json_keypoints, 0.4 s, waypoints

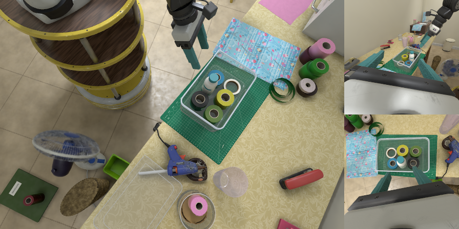R 649 -18 227, 44 11 -89, 24 -97 0, 70. L 606 315 323, 55 -78 -28, -83 -49 -28, 110. Camera 760 -370 743, -12 26 -96, 81 59 5
{"right": {"points": [595.8, -31.2, 333.8, 638.3, 25.7, 227.0, 660.1, -62.0, 227.2]}, "left": {"points": [539.8, 409.2, 356.7, 552.6, 283.5, 305.2, 660.2, 346.7, 341.6]}}

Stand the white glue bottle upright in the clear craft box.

{"done": true}
